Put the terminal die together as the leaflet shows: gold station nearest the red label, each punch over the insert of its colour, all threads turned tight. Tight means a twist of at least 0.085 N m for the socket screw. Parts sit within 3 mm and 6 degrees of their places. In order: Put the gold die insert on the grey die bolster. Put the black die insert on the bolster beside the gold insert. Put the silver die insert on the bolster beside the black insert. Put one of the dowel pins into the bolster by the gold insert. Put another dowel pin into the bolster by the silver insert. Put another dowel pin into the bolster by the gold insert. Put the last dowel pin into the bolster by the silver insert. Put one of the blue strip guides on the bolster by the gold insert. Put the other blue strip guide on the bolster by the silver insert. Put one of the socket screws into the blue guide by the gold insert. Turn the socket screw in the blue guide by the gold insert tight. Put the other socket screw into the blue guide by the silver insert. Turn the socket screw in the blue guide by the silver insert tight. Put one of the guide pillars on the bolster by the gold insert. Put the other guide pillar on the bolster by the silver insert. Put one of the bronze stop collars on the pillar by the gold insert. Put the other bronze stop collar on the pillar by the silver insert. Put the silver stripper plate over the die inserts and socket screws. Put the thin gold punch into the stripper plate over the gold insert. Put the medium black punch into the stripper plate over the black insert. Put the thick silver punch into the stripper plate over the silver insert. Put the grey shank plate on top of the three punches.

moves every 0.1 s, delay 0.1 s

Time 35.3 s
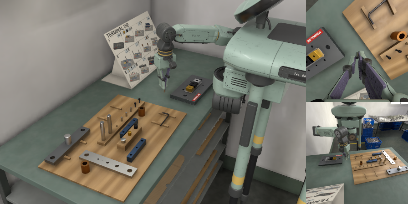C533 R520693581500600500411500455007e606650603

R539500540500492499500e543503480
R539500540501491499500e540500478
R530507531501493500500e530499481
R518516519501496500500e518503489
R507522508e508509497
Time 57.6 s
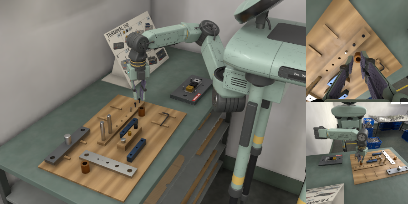C533 R487695555501600500595499532018e562643604

R490521495
R498515499
R500506500
hold
hold
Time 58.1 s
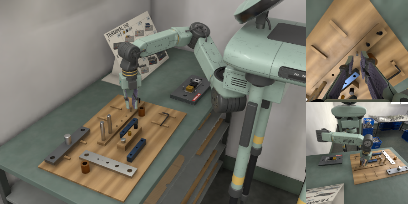C533 R481703551500600500595500531018e555645603

hold
hold
R500504501
R500509501
R500511500
R500510500
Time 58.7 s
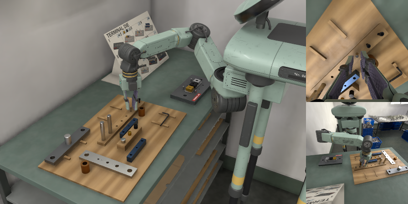C533 R481705552500600500595500531018e555646603

R500506500
hold
hold
R500500500500500500482
hold
hold
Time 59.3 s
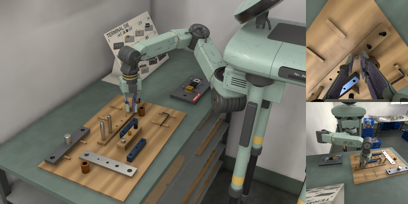C533 R481707551500600500595500532018e555647604

hold
hold
hold
R500497500
R500485500
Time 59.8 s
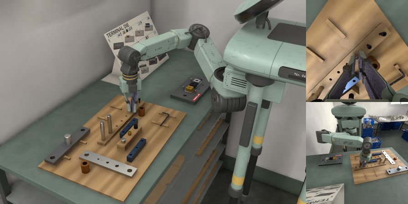C533 R481707551500600500595500532007e555647604

R502472502
R514469509500499500500
R527474519500498500500
R539485527500496499500
R545494531500495499500e553512511
